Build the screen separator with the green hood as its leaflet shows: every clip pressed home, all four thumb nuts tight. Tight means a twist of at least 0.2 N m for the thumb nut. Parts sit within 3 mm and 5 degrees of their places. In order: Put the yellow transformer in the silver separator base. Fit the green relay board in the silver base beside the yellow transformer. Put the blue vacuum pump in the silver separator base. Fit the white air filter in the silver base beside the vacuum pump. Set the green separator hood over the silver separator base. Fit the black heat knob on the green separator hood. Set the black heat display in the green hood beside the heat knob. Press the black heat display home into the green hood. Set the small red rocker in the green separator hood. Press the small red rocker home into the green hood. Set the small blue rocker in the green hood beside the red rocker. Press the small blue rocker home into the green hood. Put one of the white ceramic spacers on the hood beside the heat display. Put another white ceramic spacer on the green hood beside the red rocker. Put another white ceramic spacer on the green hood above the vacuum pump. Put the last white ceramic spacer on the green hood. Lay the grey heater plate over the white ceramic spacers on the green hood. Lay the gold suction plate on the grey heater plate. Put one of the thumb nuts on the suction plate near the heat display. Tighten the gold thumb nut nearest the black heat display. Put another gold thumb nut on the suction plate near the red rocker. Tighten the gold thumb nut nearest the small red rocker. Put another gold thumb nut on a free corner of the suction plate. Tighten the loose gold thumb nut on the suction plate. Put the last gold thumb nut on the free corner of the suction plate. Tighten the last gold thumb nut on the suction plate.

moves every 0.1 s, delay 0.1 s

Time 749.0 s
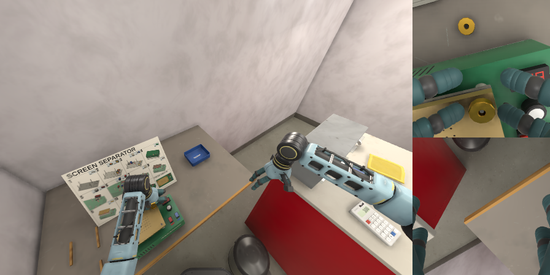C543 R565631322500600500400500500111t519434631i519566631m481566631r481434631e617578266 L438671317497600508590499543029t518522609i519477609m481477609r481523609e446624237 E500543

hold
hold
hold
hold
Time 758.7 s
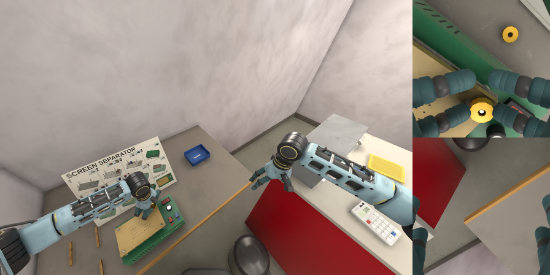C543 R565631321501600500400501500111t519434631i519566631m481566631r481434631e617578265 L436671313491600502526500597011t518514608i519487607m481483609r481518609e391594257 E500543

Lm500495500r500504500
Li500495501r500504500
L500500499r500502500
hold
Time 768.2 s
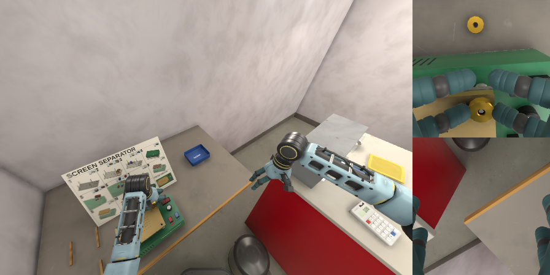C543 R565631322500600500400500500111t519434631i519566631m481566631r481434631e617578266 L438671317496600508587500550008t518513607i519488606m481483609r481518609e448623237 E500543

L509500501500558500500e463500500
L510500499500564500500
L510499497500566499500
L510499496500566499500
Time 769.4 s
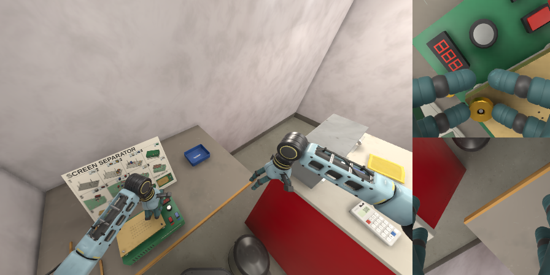C543 R565631322500600500400500500111t519434631i519566631m481566631r481434631e617578266 L445671313509600500497501400008t518513607i519488606m481483609r481517609e415618240 E500543

L495499489500567500500
L493500489500566500500
L492500490499566500500
L490500492499566500500
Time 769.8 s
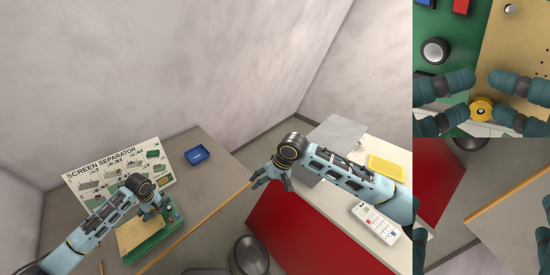C543 R565631322500600500400500500111t519434631i519566631m481566631r481434631e617578265 L443671309506600494423500436008t518513607i519488606m481483609r481517609e404611245 E500543

L489500494499566500500
L488500496500566500500
L488500498500566500500
L488500500500566500500
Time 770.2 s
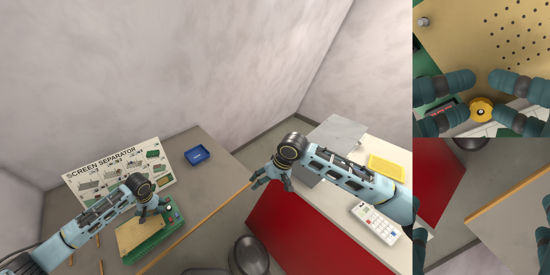C543 R565631322500600500400500500111t519434631i519566631m481566631r481434631e617578265 L441671308500600491400500496008t518513607i519488606m481483609r481517609e399606248 E500543

L489499502499566500500
L490499504499567500500
L492499506500567500500
L493499508500566500500
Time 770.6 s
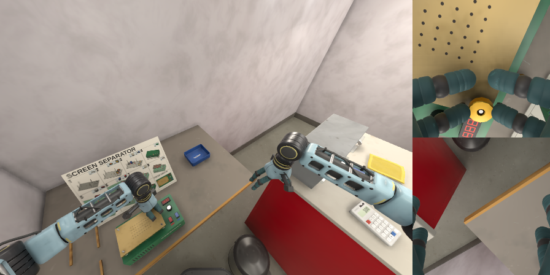C543 R565631322501600500400501500111t519434631i519566631m481566631r481434631e617578265 L437671309493600494430500572008t518513607i519488606m481483609r481517609e394600253 E500543

L495499509500566500500
L496499509500566500500
L498499509501560500500
L499499507501550500500
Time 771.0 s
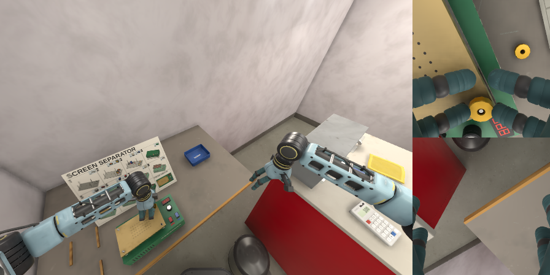C543 R565631322501600500400501500111t519434631i519566631m481566631r481434631e618578265 L436671312491600499488500599008t518513607i519488606m481483609r481517609e392597256 E500543

L500499504501535500500
hold
L500500500
hold
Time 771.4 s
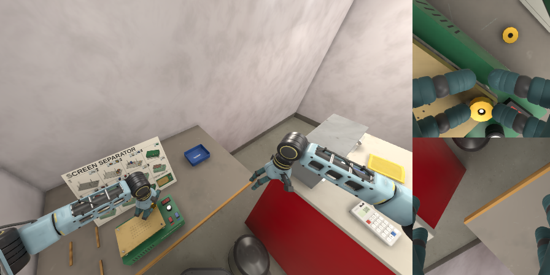C543 R565631322500600500400500500111t519434631i519566631m481566631r481434631e617578265 L436671314491600503525500597008t518513607i519488606m481483609r481517609e391594257 E500543

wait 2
L499500499500500500500
Lt500503501i500497501m500502499r500497498
Lt500507501i500492502m500498500r500502499
Lt500509502i500490503m500495501r500505500
Lt500507501m500495500r500505500
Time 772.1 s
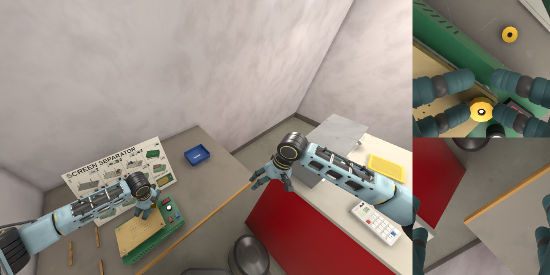C543 R565631322500600500400500500111t519434631i519566631m481566631r481434631e617578265 L436671314491600503526500597014t518516608i519486607m481482609r481518609e391594258 E500543

Li500495501m500495500
L500499499m500498500
hold
L500499499500498500500
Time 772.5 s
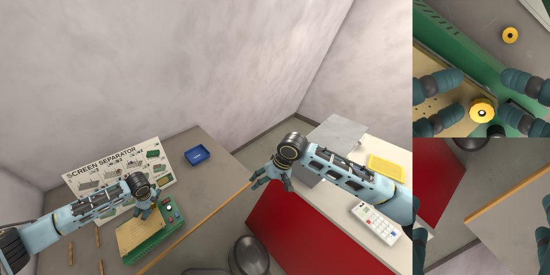C543 R565631322501600500400501500111t519434631i519566631m481566631r481434631e618578265 L436671314491600503526500597029t518522609i519478609m481477609r481523609e391594258 E500543

L500499497500488500500
L500500494500475500500
L500500491500457500500
L501500489500443500500r500499500e507513491
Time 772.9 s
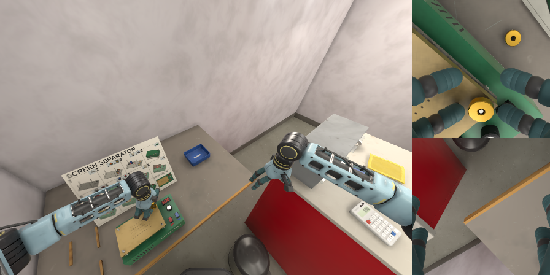C543 R565631322501600500400501500111t519434631i519566631m481566631r481434631e617578265 L436671313491600501510500600029t518522609i519477609m481477609r481523609e391595257 E500543

L503499488500434500500
L505500487500431500500
L506500489500430500500
L508500491500429500500
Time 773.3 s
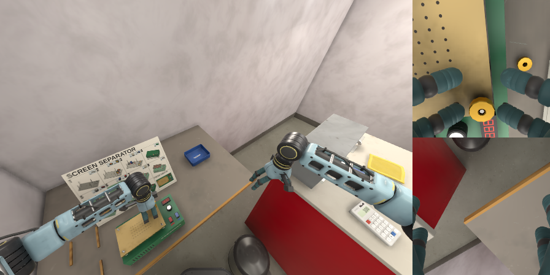C543 R565631322501600500400501500111t519434631i519566631m481566631r481434631e617578266 L437671309493600494434500575029t518522609i519477609m481477609r481522609e394600253 E500543

L510500494499429500500
L511500495499429500500
L512500497499429500500
L511500499500429500500
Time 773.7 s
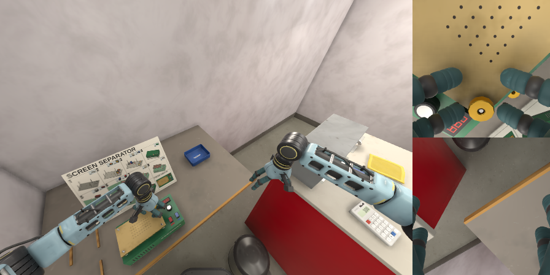C543 R565631322501600500400501500111t519434631i519566631m481566631r481434631e617578266 L440671308499600491401500515029t518522609i519477609m481477609r481522609e397603251 E500543

L511500502500429500500
L510500504500429500500e521520485
L509500506500429500500
L507500507500429500500
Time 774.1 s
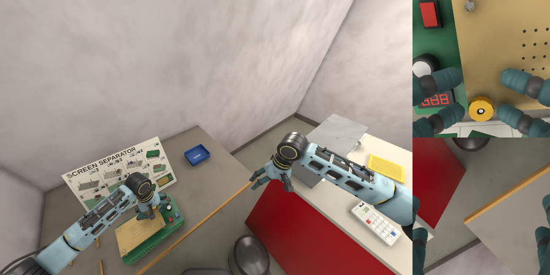C543 R565631322501600500400501500111t519434631i519566631m481566631r481434631e617578266 L444671309507600493427500432029t518522609i519477609m481477609r481522609e404611245 E500543

L506500509500429500500
L504500510500429500500
L502500510500429500500
L500499510500429500500
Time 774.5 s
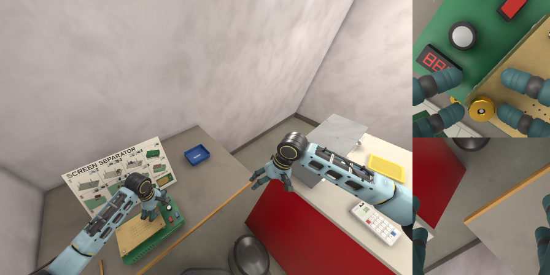C543 R565631322501600500400501500111t519434631i519566631m481566631r481434631e617578266 L445671313510599499498499400029t518522609i519477609m481477609r481522609e413617241 E500543

L497499509501429500500
L494499509501429501500
L492499508500429501500
L491499507500429501500
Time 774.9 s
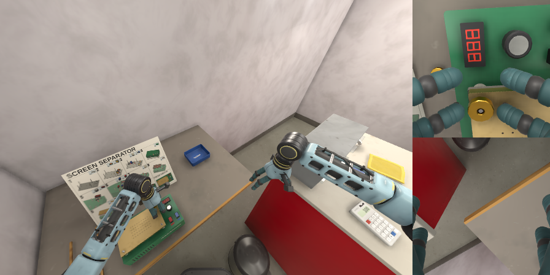C543 R565631322501600500400501500111t519434631i519566631m481566631r481434631e617578266 L444671316508599506563499422029t518523609i519477609m481477609r481522609e421620238 E500543

L490500504500429501500
L489500502500429501500
L488500500500429501500
L488499498500431501500
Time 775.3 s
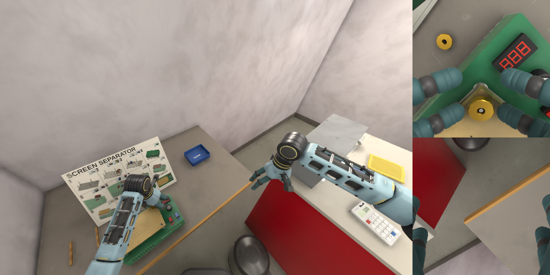C543 R565631322501600500400501500111t519434631i519566631m481566631r481434631e617578266 L440671317501600509600499501029t518523609i519477609m481477609r481522609e437624236 E500543

L490499496500441501500
L493499496500454501500
L496499498500472501500
L498499499
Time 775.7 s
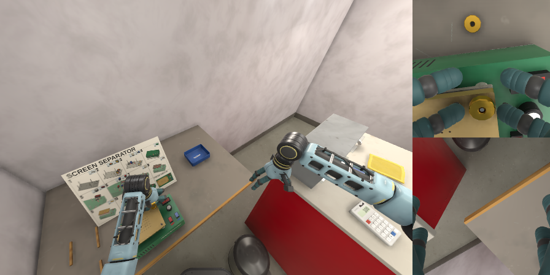C543 R565631322500600500400500500111t519434631i519566631m481566631r481434631e617578266 L438671316496600508585499552029t518523609i519477609m481477609r481522609e446624236 E500543

hold
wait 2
Lt500499500i500501500m500501500r500499500
Lt500495500i500505500m500505500r500495500
hold
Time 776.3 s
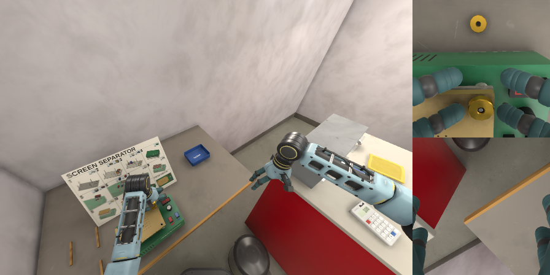C543 R565631322500600500400500500111t519434631i519566631m481566631r481434631e617578266 L438671316495600508581500558028t518522609i519478609m481478609r481522609e449623237 E500543

Lt500495500i500505500m500505500r500495500
Lt500495500i500505500m500505500r500495500
Lt500495500i500505500m500499500r500501500
Lt500500499i500501499m500502498r500498498
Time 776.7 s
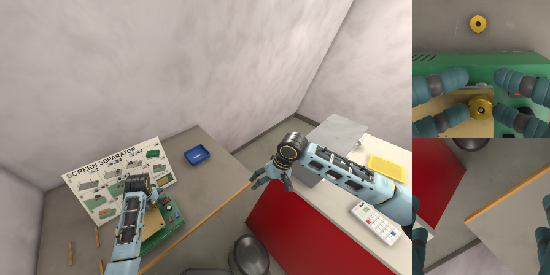C543 R565631322500600500400500500111t519434631i519566631m481566631r481434631e617578266 L438671316495600508581500558017t518516609i519483609m481482609r481518609e448623237 E500543

Lt500500499i500502498m500505497r500495497
Lt500499498i500504497m500508496r500493496
Lt500498498i500504497m500507496
hold
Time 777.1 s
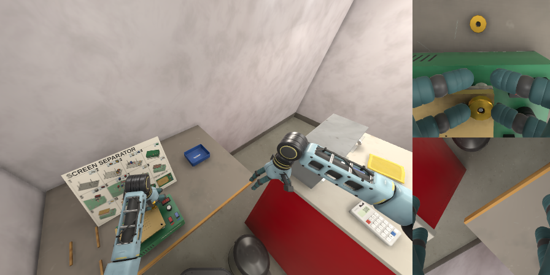C543 R565631322500600500400500500111t519434631i519566631m481566631r481434631e617578266 L438671316495600508581500558011t518514607i519487607m481483609r481517609e448623237 E500543

Li500500499m500505497r500495497
Lt500501501i500498501m500503498r500497498
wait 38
L500500500501506500500
L502500500501516500500
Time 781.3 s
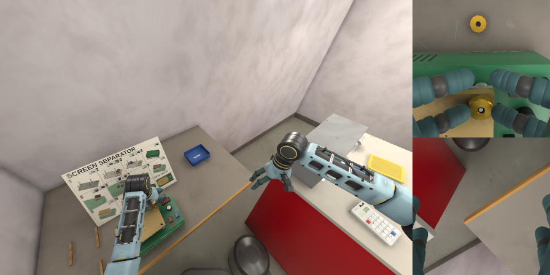C543 R565631322500600500400500500111t519434631i519566631m481566631r481434631e617578266 L438671316495600508582500557011t518514607i519487607m481483608r481517608e448623237 E500543

L504500501500532500500
L506500501500547500500e469500500
L508500501500558500500
L509500500500563500500
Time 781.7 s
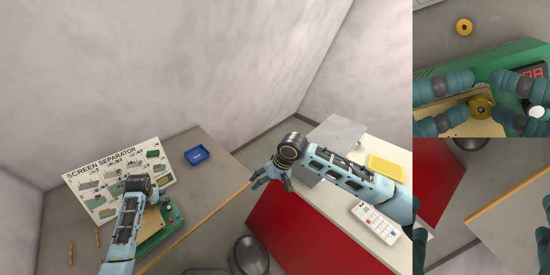C543 R565631322500600500400500500111t519434631i519566631m481566631r481434631e617578266 L439671317498600509599500516011t518514607i519487607m481483608r481517608e440624236 E500543

L510500498500566499500
L510500496500566499500
L509500494500567499500m500503499
L508500492500567499500
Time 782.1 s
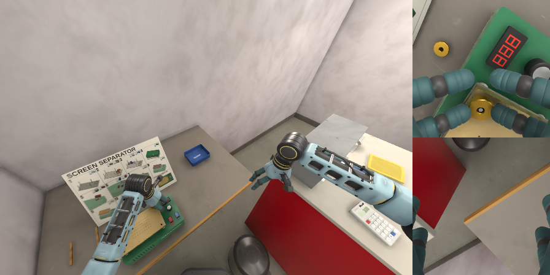C543 R565631322500600500400500500111t519434631i519566631m481566631r481434631e617578266 L443671317505600508584500445011t518514607i519487607m481483608r481517608e428622237 E500543

L506500490500567499500
L505501488500566499500
L503501487500566499500
L501500487500566499500
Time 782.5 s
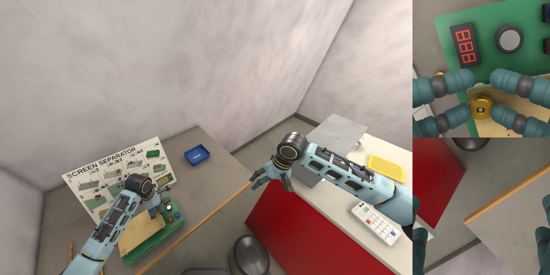C543 R565631322500600500400500500111t519434631i519566631m481566631r481434631e617578266 L445671314508600503524501403011t518514607i519487607m481483608r481516608e417619239 E500543

L499500487499567499500r500497499
L497500487499567499500
L495501488499566499500
L493501489499566500500
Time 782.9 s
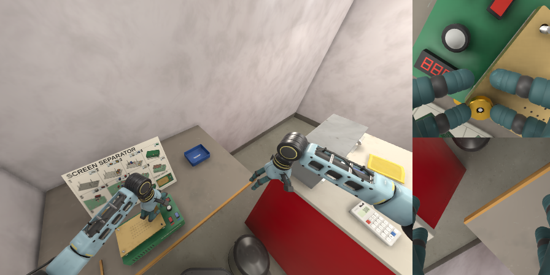C543 R565631322500600500400500500111t519434631i519566631m481566631r481434631e617578265 L445671311508600497460500408011t518514607i519487607m481483608r481516608e409615242 E500543

L492501491500566500500
L490501493500566500500
L489501495499566500500
L488500496499566500500
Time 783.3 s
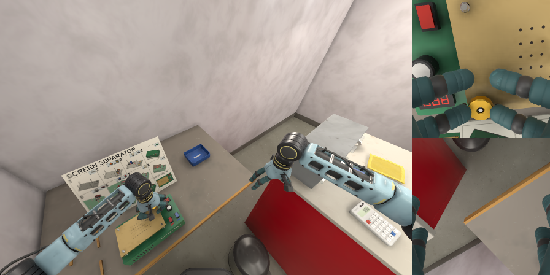C543 R565631322500600500400500500111t519434631i519566631m481566631r481434631e617578266 L442671308503600492405500468011t518514607i519487607m481484608r481516608e400607248 E500543

L488500498499566500500
L488501500499567500500
L489501502500567500500
L490501504500566500500
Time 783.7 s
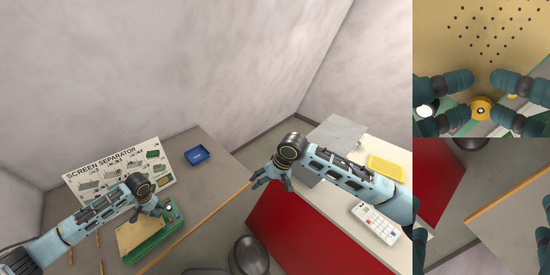C543 R565631322500600500400500500111t519434631i519566631m481566631r481434631e617578266 L438671308496600492409500541011t518514607i519487607m481484607r481516608e395602252 E500543

L492501506500566500500
L493500508500566500500
L495501509500567500500
L497501510500567501500
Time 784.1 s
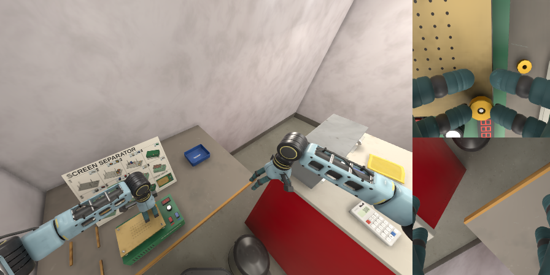C543 R565631322501600500400501500111t519434631i519566631m481566631r481434631e617578266 L436671310492600496452500588011t518514607i519487607m481484607r481516608e393598254 E500543

L498501509501560501500
L500501508501550501500
L501501505500535500500
hold
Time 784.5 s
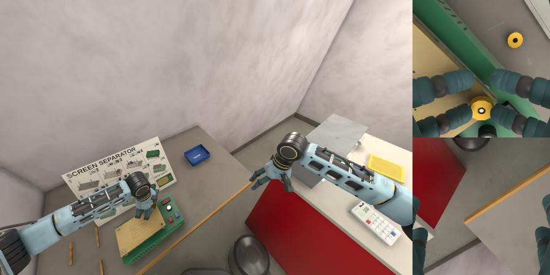C543 R565631322501600500400501500111t519434631i519566631m481566631r481434631e617578265 L436671313491600502515500599011t518514607i519487607m481484607r481516607e391595257 E500543

hold
hold
hold
L500501499501500500500
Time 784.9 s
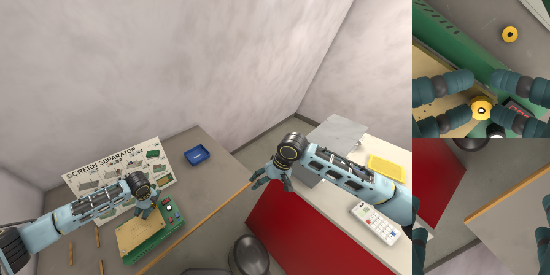C543 R565631322500600500400500500111t519434631i519566631m481566631r481434631e617578265 L436671314492600502527500596011t518514607i519487607m481484607r481516607e391594258 E500543

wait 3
L500500499500500500500
hold
hold
L500500499
hold
Lt500502500i500498501m500499500r500499500
Lt500505501i500494502m500496501r500503501
Lt500508501i500491502m500493501r500506501
Lm500493502r500506502
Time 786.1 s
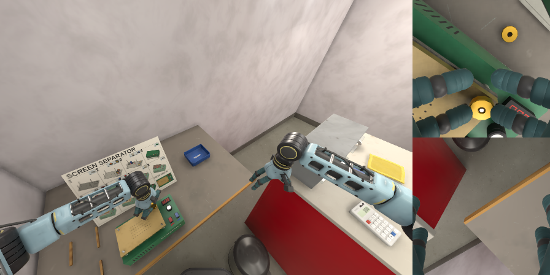C543 R565631322500600500400500500111t519434631i519566631m481566631r481434631e617578265 L436671314492600502527500596017t518517608i519484608m481483608r481517608e391594258 E500543

Lt500504501r500506501
L500499500501499500500m500498501r500503501
L500500498501490500500r500501500
L500501495500477500500
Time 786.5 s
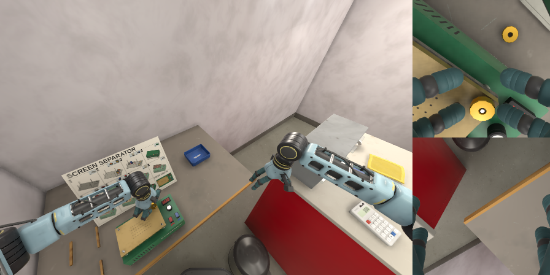C543 R565631322501600500400501500111t519434631i519566631m481566631r481434631e618578266 L436671314492600502526500597028t518522609i519478609m481478609r481523609e391594258 E500543

L501501492500460500500
L501500489500445500500
L502500488500436501500
L504499488500431500500
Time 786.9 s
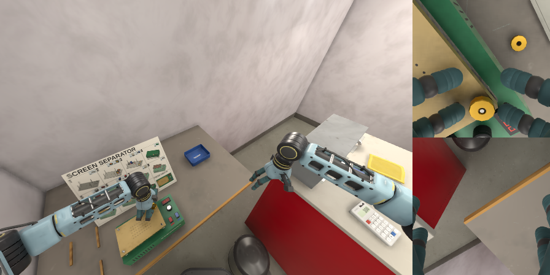C543 R565631322501600500400501500111t519434631i519566631m481566631r481434631e618578265 L436671312491600500490500599028t518522609i519478609m481478609r481523609e392596256 E500543

L506499489499430500500
L507500491499429500500
L509500493499429500500
L510500495500429500500
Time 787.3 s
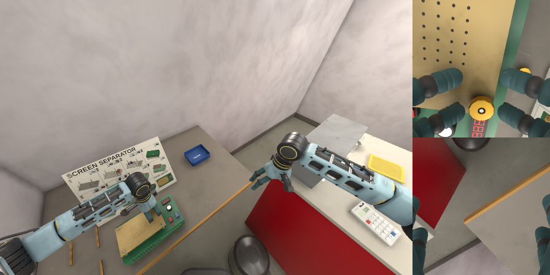C543 R565631322501600500400501500111t519434631i519566631m481566631r481434631e617578266 L438671309495600492417500556028t518522609i519478609m481478609r481523609e395601253 E500543

L511500497500429500500
L511500499500429500500e515519486
L511500501500429500500
L510500503500429500500
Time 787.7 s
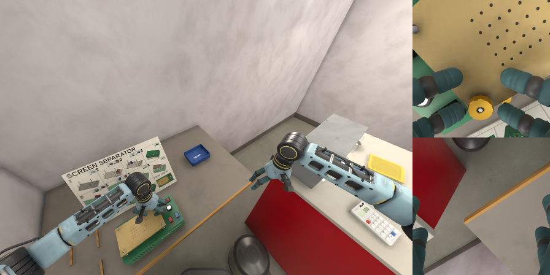C543 R565631322501600500400501500111t519434631i519566631m481566631r481434631e617578266 L441671308502600491402500479028t518522609i519478609m481478609r481523609e399606249 E500543

L509500505500429500500
L508500507500429499500
L506500508500429499500
L504500509500429500500
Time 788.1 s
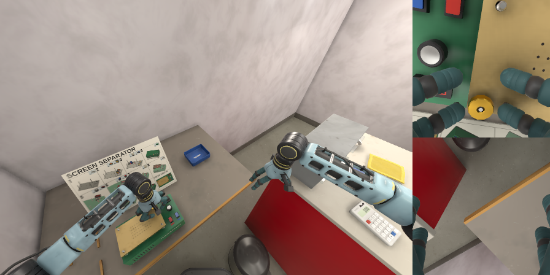C543 R565631322501600500400501500111t519434631i519566631m481566631r481434631e617578266 L444671310508600494438500421028t518522609i519478609m481478609r481523609e403611245 E500543

L502500509500429500500
L500500510500429500500
L497499510500429500500
L495499509500429500500
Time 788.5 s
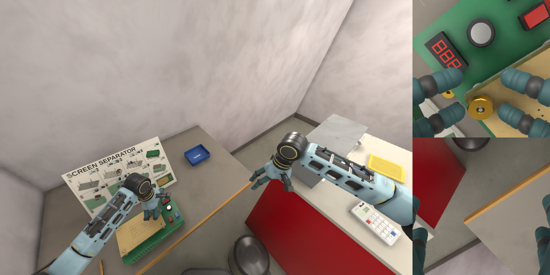C543 R565631322501600500400501500111t519434631i519566631m481566631r481434631e617578266 L445671313510599501513500401028t518522609i519478609m481478609r481523609e412616241 E500543

L493499508500429501500
L492499507500429501500
L490499506500429501500
L489500503500429501500
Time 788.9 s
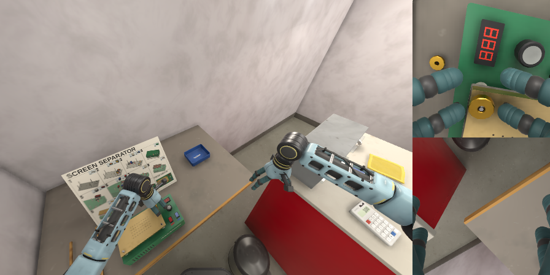C543 R565631322501600500400501500111t519434631i519566631m481566631r481434631e617578266 L442671317506600508586499449029t518523609i519478609m481478609r481523609e426622237 E500543

L489500501500429501500
L489499499500430501500
L491499497500439501500
L492499496500451501500
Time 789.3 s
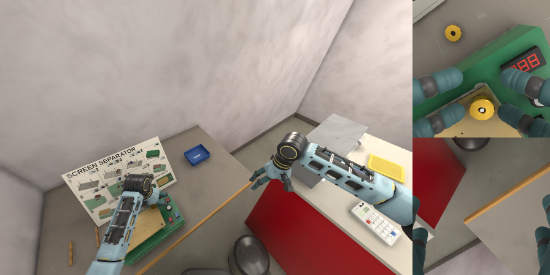C543 R565631322501600500400501500111t519434631i519566631m481566631r481434631e617578266 L439671317499600509597499525029t518523609i519478609m481478609r481523609e440624236 E500543

L495500497500468501500
hold
hold
hold
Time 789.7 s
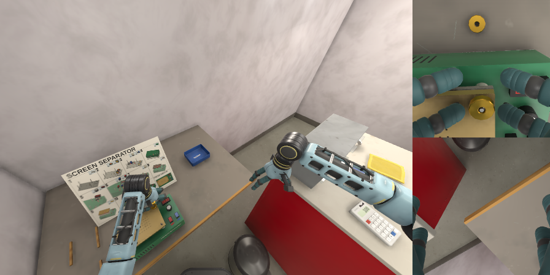C543 R565631322500600500400500500111t519434631i519566631m481566631r481434631e617578266 L437671316496600508582499558029t518523609i519478609m481478609r481523609e445624237 E500543

hold
hold
Lt500495500i500505500m500505500r500495500
hold
Lt500495500m500505500r500495500
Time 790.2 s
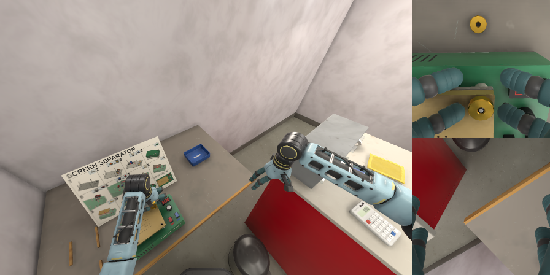C543 R565631322500600500400500500111t519434631i519566631m481566631r481434631e617578266 L438671317495600508581499558024t518520609i519480609m481480609r481521609e445624237 E500543

Lt500495500i500505500m500505500r500495500
Lt500495500i500505500m500500499r500495500
Lt500500499i500501500m500501499r500499499
Lt500500499i500501499m500504498r500497498
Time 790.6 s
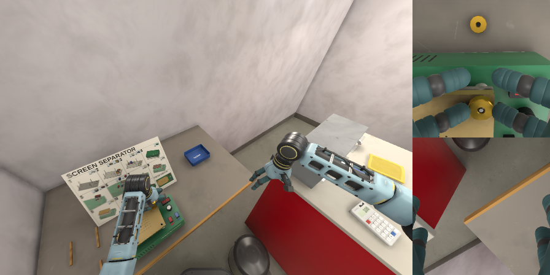C543 R565631322500600500400500500111t519434631i519566631m481566631r481434631e617578266 L438671317495600508581499558013t518514609i519485609m481482609r481517610e445624237 E500543

Lt500499498i500503497m500507496r500495496
Lt500497498i500504497m500508496r500494496
Lt500498499i500503498m500506497
Lt500501500i500499500m500503498r500497498
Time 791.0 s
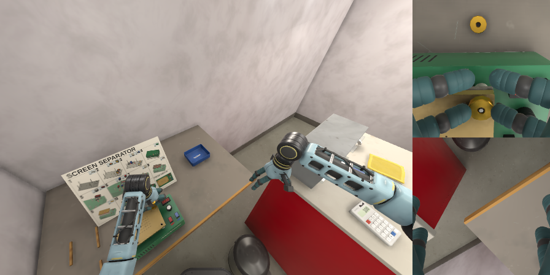C543 R565631322500600500400500500111t519434631i519566631m481566631r481434631e617578266 L437671317495600508581499558010t518514607i519488606m481484608r481516608e445624237 E500543

Li500498501
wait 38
L500500499500505500500
L501500500501514500500
L503500500501528500500
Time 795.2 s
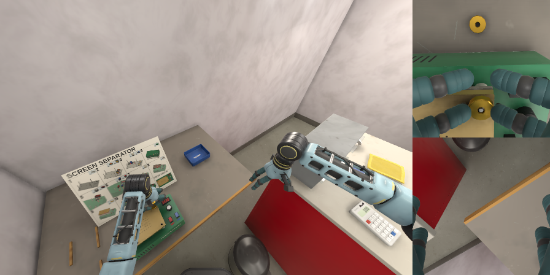C543 R565631322500600500400500500111t519434631i519566631m481566631r481434631e617578266 L438671317495600508583499556012t518515607i519486607m481483608r481516608e445624237 E500543

L506500501501544500500
L508501500500556500500e465497501
L510501499500563500500
L510501497500566500500
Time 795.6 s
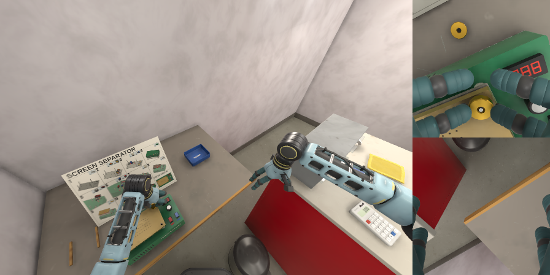C543 R565631322500600500400500500111t519434631i519566631m481566631r481434631e617578266 L440671317499600510599500511012t518515607i519486607m481484608r481516608e438624236 E500543

L510501496500566500500
L509501494500567499500
L508501492500567499500
L507501490500567499500
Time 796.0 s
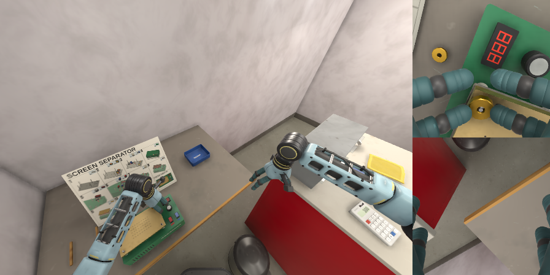C543 R565631322500600500400500500111t519434631i519566631m481566631r481434631e617578266 L443671317505600508581501441012t518515607i519486607m481484608r481516607e426622238 E500543

L505501489500566499500
L504500488500566499500
L502501488499567499500
L500501487499567499500
